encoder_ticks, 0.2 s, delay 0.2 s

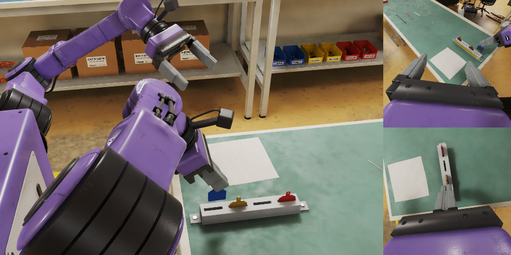R joints 138 0 70 103 79 81 77, 433 92 100, 53 -1 -85, -3 -100 0, 0. L joints 137 110 71 121 100 79 -59, 439 356 187, 60 -64 -48, -76 -65 -8, 94. Torso joints 627. Camera 308 -398 605, 12 79 -60, 99 -16 -2
3614,2046,2845,3222,2946,2968,2920,0,3605,3303,2857,3423,3186,2946,1374,94,627

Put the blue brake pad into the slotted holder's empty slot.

3603,2039,2841,3239,2933,2959,2951,0,3605,3303,2857,3424,3185,2946,1374,94,627
